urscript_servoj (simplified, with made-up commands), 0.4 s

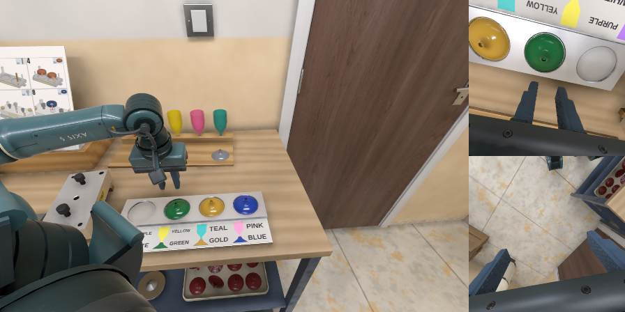R joints -23 134 51 102 -47 97 -137, 378 -247 333, 0 0 -100, 0 100 0, 110. L joints 119 97 -118 134 -100 91 -104, 308 391 78, 12 10 -99, -63 78 0, 26. Torso joints 360. Base. Head 35 38. Camera 100 49 451, 65 45 -61, 57 -82 0
right: servoj([-0.4096, 2.3459, 0.8946, 1.7764, -0.8129, 1.6961, -2.3861])
right: rq_move(0)
left: servoj([2.0759, 1.6986, -2.0515, 2.3441, -1.7474, 1.5960, -1.8115])
left: rq_move(194)
set_torso([0.360])
set_base([0.000, 0.000, 0.0000])
set_head([0.6025, 0.6618])

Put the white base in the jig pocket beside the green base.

left: servoj([2.0366, 1.7067, -1.9772, 2.0064, -1.7293, 1.5783, -2.1456])
